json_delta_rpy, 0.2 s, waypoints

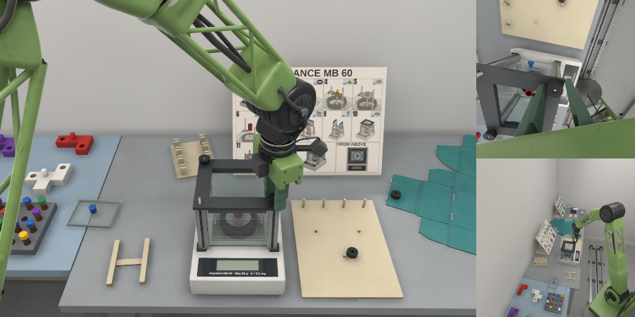R 679 -170 201, 0 0 -100, -53 -85 0, 33. Base. Camera 141 -451 814, 64 44 -64, 56 -83 -1

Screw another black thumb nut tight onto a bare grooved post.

{"arm": {"position": {"x": 0.2, "y": 0.3, "z": 0.1}, "rotation": {"roll": 0.0, "pitch": 0.0, "yaw": 1.4}}}
